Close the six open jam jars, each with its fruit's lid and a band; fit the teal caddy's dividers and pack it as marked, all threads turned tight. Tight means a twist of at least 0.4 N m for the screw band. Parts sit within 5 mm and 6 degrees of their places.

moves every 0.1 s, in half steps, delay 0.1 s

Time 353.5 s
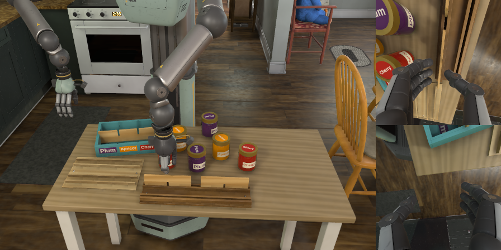C533 R370694581500600500489500401091t500445645i523554646m500553647r477554647e325584626 L480699485501599511494511401023t500521645i523480646m500480647r477480646e519585525

hold
hold
hold
L504508500
L506522498t500499500i500501500m500502500r500501500
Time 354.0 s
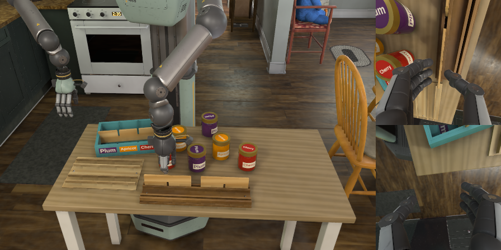C533 R370694581500600500489500401091t500445645i523554646m500553647r477554647e325584626 L479699486501599511494511401023t500521645i523480646m500480647r477480646e519585525

L506538500t500496500i500505500m500505500r500505500
L504548500498500502500
L502540502t500496500i500505500m500505500r500505500
L504524502t500496500i500505500m500505500r500505500
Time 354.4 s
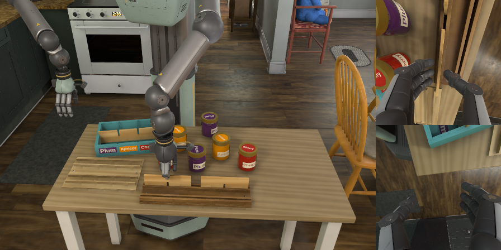C533 R370694581500600500489500401091t500445645i523554646m500553647r477554647e325584626 L480707485501599511494511401017t500519645i523484646m500484647r477483646e516590526

L502508502t500496500i500505500m500505500r500505500
Lt500496500i500505500m500505500r500505500
Lt500496500i500505500m500505500r500505500
Lt500496500i500505500m500505500r500505500
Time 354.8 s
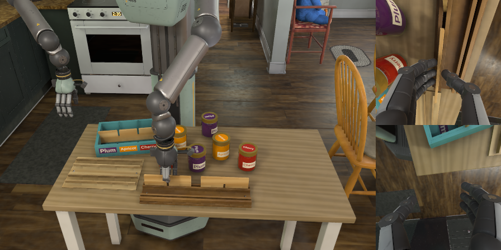C533 R370694581500600500489500401091t500445645i523554646m500553647r477554647e325584626 L480710485500599510494510401008t500515645i523489647m500489647r477488647e515593527

Lt500496500i500505500m500505500r500505500
Lt500501500i500501500m500501500r500502500
Lt500488494i500506497m500507497r500506497
Lt500476486i500512494m500513493r500512494
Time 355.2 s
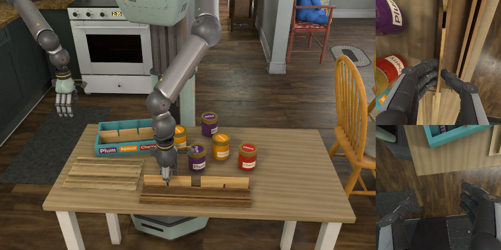C533 R370694581500600500489500401091t500445645i523554646m500553647r477554647e325584626 L480710485500599510494510401003t500513645i523492647m500492647r477492647e515592527

Lt500467479i500517491m500518490r500516491
Lt500469480m500517491
L502492502r500516492
L502484502t500470481
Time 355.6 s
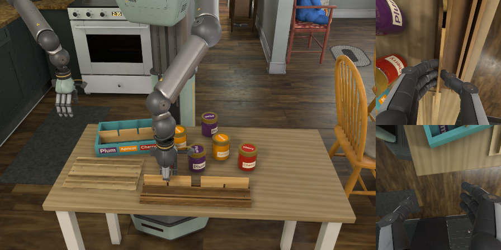C533 R370694581500600500489500401091t500445645i523554646m500553647r477554647e325584626 L480710485500599510494510401000t500511644i523494646m500494646r477493646e515593527

L502472502i500517491
L502466502
L502470500
L502480502
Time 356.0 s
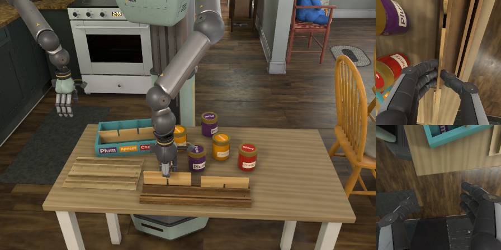C533 R370694581500600500489500401091t500445645i523554646m500553647r477554647e325584626 L480705485500599510494510401000t500511644i523494646m500494646r477493646e518589526

L502488502
hold
hold
hold
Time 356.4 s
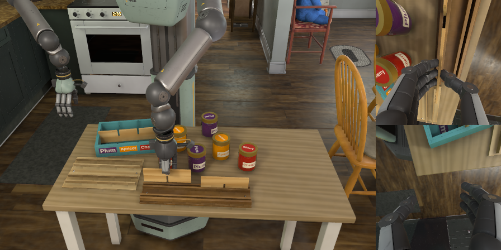C533 R370694581500600500489500401091t500445645i523554646m500553647r477554647e325584626 L480703485500599510494510401000t500511644i523494646m500494646r477493646e519587526

L500484508500502500500
L493468516500506500500
L474460539500518500500e500466494
L454462564498532500500
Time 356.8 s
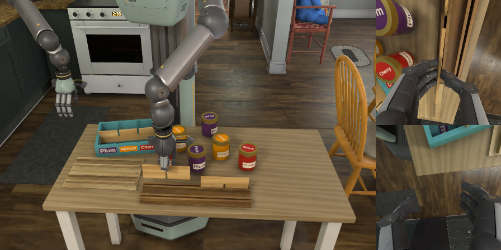C533 R370694581500600500489500401091t500445645i523554646m500553647r477554647e325584626 L479699487501599510490510401000t500511644i523494646m500494646r477493646e520585525

L444470579498542500500
L439480585498544500500
L435484585500546500500
L435486585500546500500
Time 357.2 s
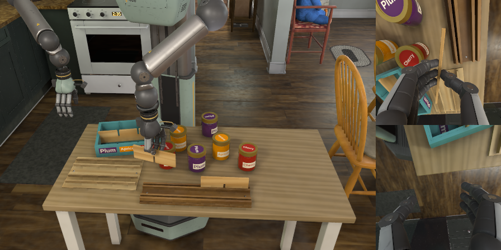C533 R370694581500600500489500401091t500445645i523554646m500553647r477554647e325584626 L466693504504600508460508409000t500511644i523494646m500494646r477493646e519578524

L437488583500546500500
L439488585500544500500
L437486587500544500500e436486506
L439486585500544500500
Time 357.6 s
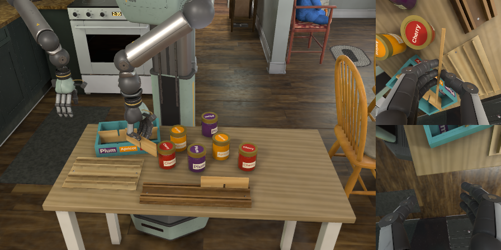C533 R370694581500600500489500401091t500445645i523554646m500553647r477554647e325584626 L451690522506600506431508428000t500511644i523494646m500494646r477493646e509576525

L439486583502546500500
L437486583502546498500
L437488585502546498500
L439490585502544498500
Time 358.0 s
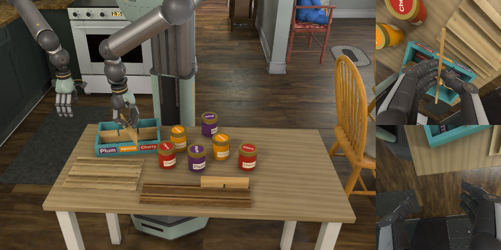C533 R370694581500600500489500401091t500445645i523554646m500553647r477554647e325584626 L437688540509600504411509456000t500511644i523494646m500494646r477493646e493574527

L441500581502542498500
L446512573502538498500
L465522550500526500500
L485526523500514500500
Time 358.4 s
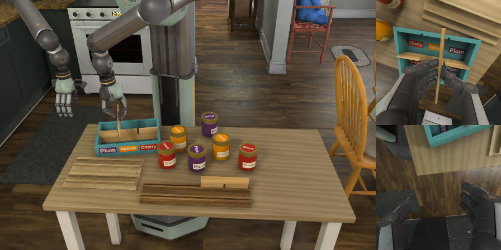C533 R370694582500600500489500401091t500445645i523554646m500553647r477554647e325584626 L424689557511599502402511485000t500511644i523494646m500494646r477493646e475575535

L498518506
Lt500471482m500518491
hold
hold
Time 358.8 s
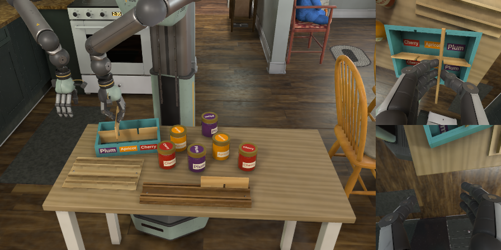C533 R370694581500600500489500401091t500445645i523554646m500553647r477554647e325584626 L423692558512599502401512488000t500511644i523494646m500494646r477493646e471578537

L502498504500500502500
L502500506500500504500
L502504504
L502508500
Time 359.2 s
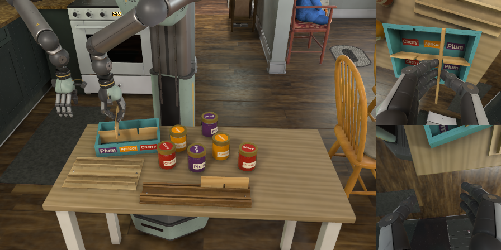C533 R370694581500600500489500401091t500445645i523554646m500553647r477554647e325584626 L423693559510599502401510488000t500511644i523494646m500494646r477493646e472578537

L502510500
L502512502
L504516502
L504520502
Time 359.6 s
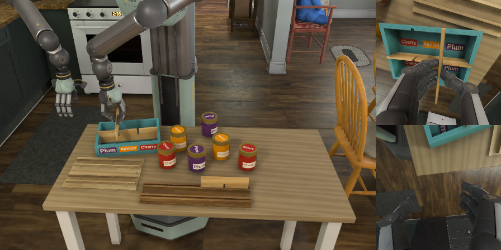C533 R370694581500600500489500401091t500445645i523554646m500553647r477554647e325584626 L423696559510599502401510488000t500511644i523494646m500494646r477493646e471580537

L502522502
L502524502
L502518502
L502510500
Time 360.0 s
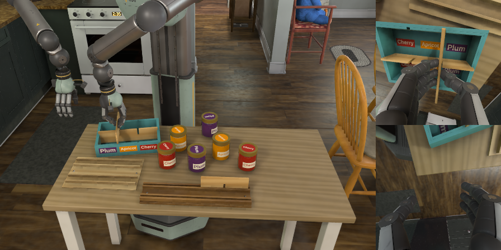C533 R370694581500600500489500401091t500445645i523554646m500553647r477554647e325584626 L423701559510599502401510488000t500511644i523494646m500494646r477493646e471583538

hold
hold
hold
L504508502
L504516502
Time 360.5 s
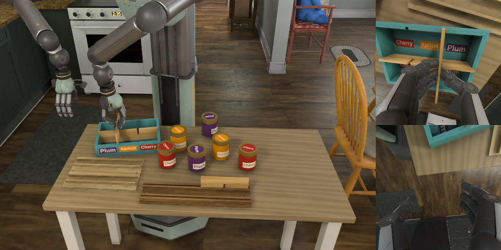C533 R370694581500600500489500401091t500445645i523554646m500553647r477554647e325584626 L423701559510599502401510488000t500511644i523494646m500494646r477493646e471584539

L502520502e498526506
L502516502e502526504
Le502518502
L504502500
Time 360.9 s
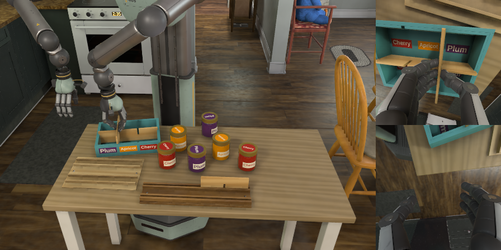C533 R370694581500600500489500401091t500445645i523554646m500553647r477554647e325584626 L423705559510599502401510488000t500511644i523494646m500494646r477493646e471588539

hold
hold
Lt500477488i500513494m500514493r500512494
L502498500t500492497i500505498m500505498r500504498
Lt500501500i500499500m500499500r500499500
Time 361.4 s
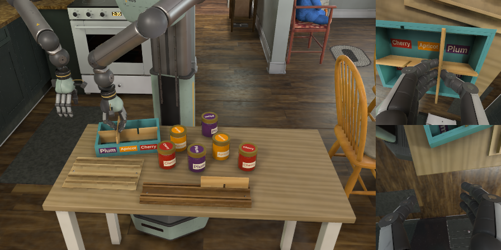C533 R370694581500600500489500401091t500445645i523554646m500553647r477554647e325584626 L423705559510599502401510488000t500511644i523494646m500494646r477493646e471589539

L502498502
L502498502t500501500
Li500500499m500500499r500500499
Lt500502500i500497500m500497500r500497500
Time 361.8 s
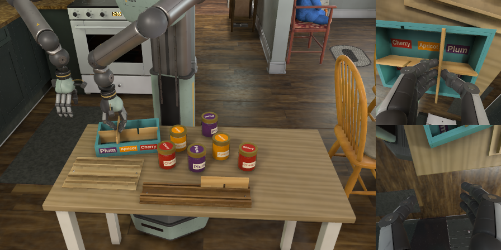C533 R370694581500600500489500401091t500445645i523554646m500553647r477554647e325584626 L423705559510599502401510488004t500513644i523492646m500492647r477491646e471589539

Lt500506500i500492500m500492500r500492500
L504498500t500508500i500492500m500491500
Lt500505500m500494500
hold
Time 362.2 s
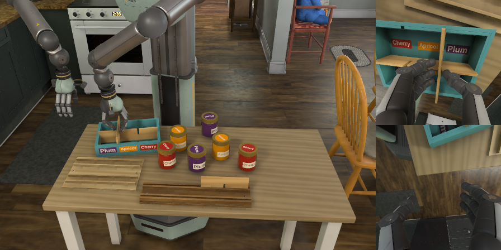C533 R370694581500600500489500401091t500445645i523554646m500553647r477554647e325584626 L423705559510599502401510488016t500518644i523485646m500485646r477485646e471589539

Lt500499500
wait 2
L502484500i500502500m500503500r500503500
L504470500498500502500t500497500i500504500m500505500r500504500
L504470492497500512500t500497501
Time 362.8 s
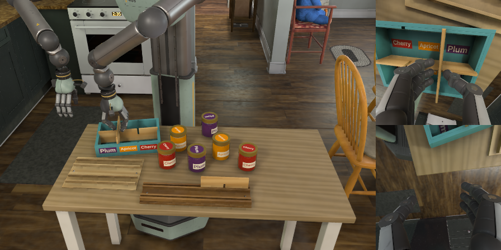C533 R370694581500600500489500401091t500445645i523554646m500553647r477554647e325584626 L423704559510599502401510488017t500518644i523483646m500484647r477484646e471588539

L505480486497500520500t500497501i500504500m500505500r500504500
L505490490497500514500t500496500i500504500m500505500r500504500
L502496498500500506500t500495500i500504500m500505500r500504500
L500498502t500495500i500504500m500505500r500504500
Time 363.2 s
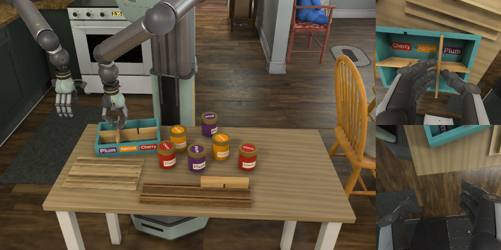C533 R370694581500600500489500401091t500445645i523554646m500553647r477554647e325584626 L423700556500600499401500488008t500515645i523488646m500489647r477489646e478584534

Lt500495500i500504500m500505500r500504500
Lt500495500i500504500r500504500
Lt500495500i500504500r500504500
Lt500497499i500501500m500503499r500501500
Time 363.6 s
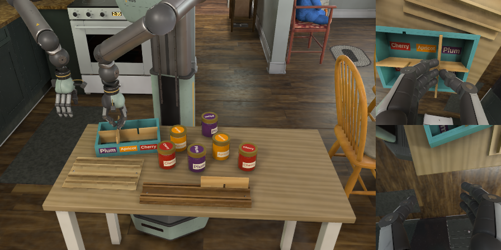C533 R370694581500600500489500401091t500445645i523554646m500553647r477554647e325584626 L423700557500600499401500488000t500510645i523493646m500494647r477493646e479584534

Lt500486493i500506497m500509496r500507497
Lt500491495i500504498m500507497r500504498
Lt500498499i500501500m500504499r500501500
Li500498501r500498501
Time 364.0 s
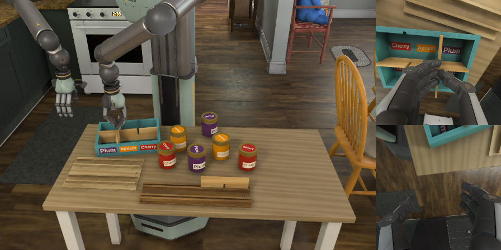C533 R370694581500600500489500401091t500445645i523554646m500553647r477554647e325584626 L423700556500600500401500488000t500506644i523497645m500494647r477498645e479584534

Lm500504498
L504498500
hold
L504502500m500503499
L502510502
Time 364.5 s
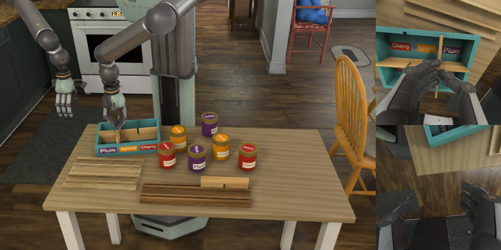C533 R370694581500600500489500401091t500445645i523554646m500553647r477554647e325584626 L423700556500600500401500488000t500508644i523496646m500494647r477497646e479584534

L502516502
L502518502
L504518500
L504520500t500496498i500501500m500505498
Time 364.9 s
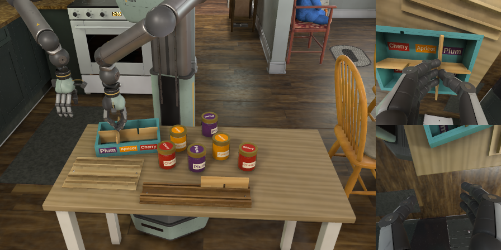C533 R370694581500600500489500401091t500445645i523554646m500553647r477554647e325584626 L423703557500600500401500488000t500507644i523496646m500494647r477497645e478586535

L502520502m500504498r500500501
L502518502t500495498m500505498r500501500
L502512500t500495498i500501500
Lt500495498m500506498
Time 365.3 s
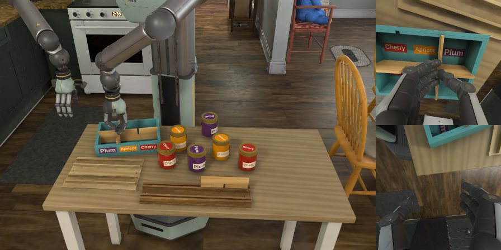C533 R370694581500600500489500401091t500445645i523554646m500553647r477554647e325584626 L423707556500600500401500488000t500506644i523496646m500495647r477498645e478589535

L502506502t500497499m500506498r500500501
hold
hold
L502490500m500505498
L506474498500498500500i500499500
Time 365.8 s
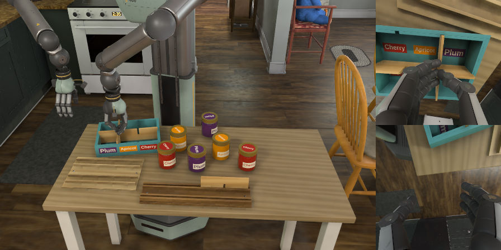C533 R370694581500600500489500401091t500445645i523554646m500553647r477554647e325584626 L423707556500600500401500488000t500506643i523497646m500495647r477497645e478589535

L523456487500492500500t500502500i500496501m500500499r500496501
L543446474500484500500t500510501i500489501m500492499r500488501
L566458458500476500500t500515501i500485501m500488499r500484501
L583478447502472500500i500487500m500488499r500486500
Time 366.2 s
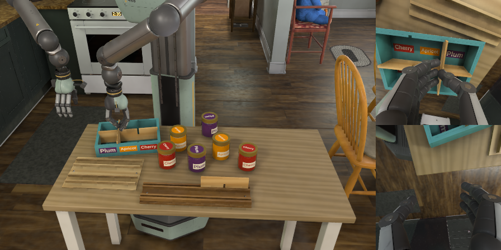C533 R370694581500600500489500401091t500445645i523554646m500553647r477554647e325584626 L427699553500600500402500482000t500508644i523493646m500492647r477494646e484584532

L589490441504470498500i500492500
L587494443504468498500e587488481
L585494443502468498500e583488487
L585494443502470500500e587484491
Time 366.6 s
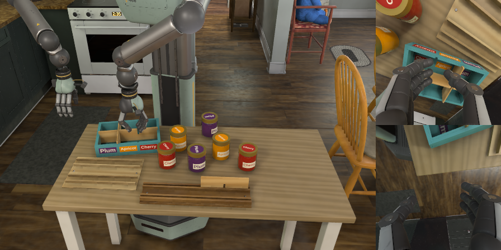C533 R370694581500600500489500401091t500445645i523554646m500553647r477554647e325584626 L446696541500600502408501460022t500521645i523481646m500481646r477480647e504580526

L587496443502470500500
L587496443502468498500
L587494445502470498500
L587494443502470498500
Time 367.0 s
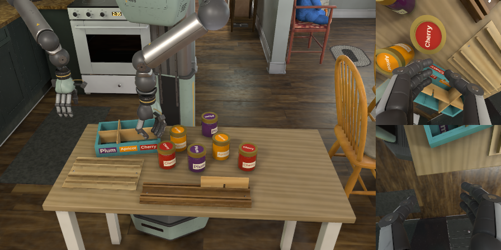C533 R370694581500600500489500401091t500445645i523554646m500553647r477554647e325584627 L464695528500600504420502440023t500521645i523480646m500480646r477480647e523577524

L585494443502470498500
L585494443502468498500
L585494443502468498500
L585496443502470496500e541494512
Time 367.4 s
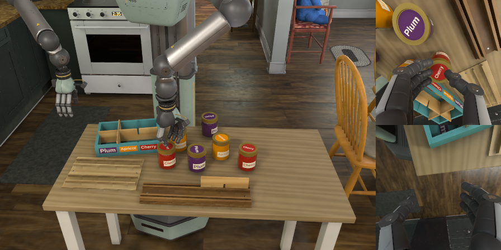C533 R370694581500600500489500401091t500445645i523554646m500553647r477554647e325584626 L483694515500600506436504423023t500521645i523480646m500480646r477480647e539576527

L585496443502470496500e532492510
L585494443500468496500
L583494443500468498500
L583494443502470498500
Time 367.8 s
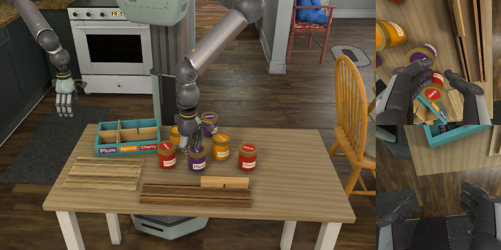C533 R370694581500600500489500401091t500445645i523554646m500553647r477554647e325584626 L502693502501600507456507410023t500521645i523480646m500480646r477480647e549574530

L585494443502470496500
L583496443502470496500
L579508446500470496500e496528498
L571520452500474496500
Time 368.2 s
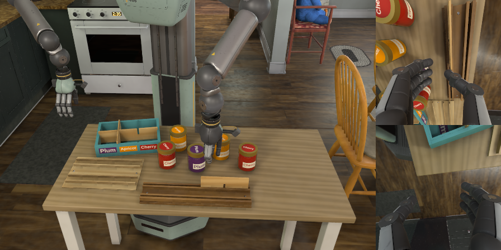C533 R370694581500600500489500401091t500445645i523554646m500553647r477554647e325584626 L520692489501600510478510403023t500521645i523480646m500480646r477480647e553576532

L548528473500484498500
L523526487500492498500
L506516498
hold
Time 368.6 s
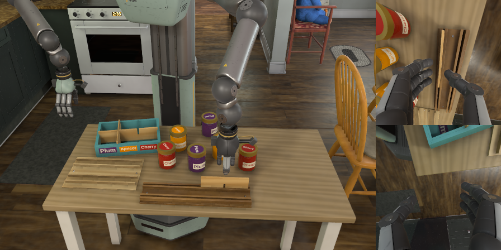C533 R370694581500600500489500401091t500445645i523554646m500553647r477554647e325584626 L532698481501599511492511401023t500521645i523480646m500480646r477480647e550582531

hold
hold
hold
hold
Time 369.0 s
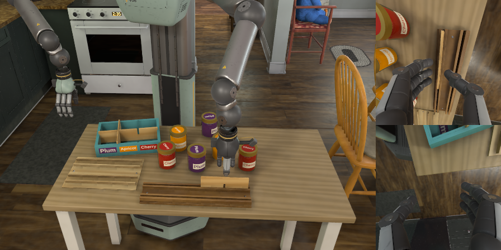C533 R370694581500600500489500401091t500445645i523554646m500553647r477554647e325584626 L532698481502599510492511401023t500521645i523480646m500480646r477480647e550582531

hold
L496498504
hold
hold
hold
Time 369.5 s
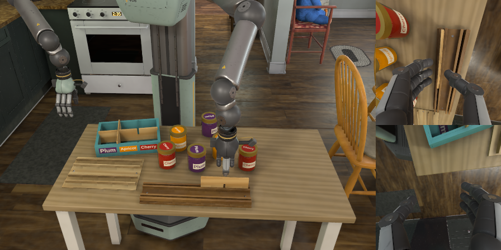C533 R370694581500600500489500401091t500445645i523554646m500553647r477554647e325584626 L531699481502599510492511401023t500521645i523480646m500480646r477480647e550582531

L502510502
L502524502500498502500t500499500i500501500m500501500r500502500
L502540502t500495500i500505500m500505500r500505500
L502548502498498500500
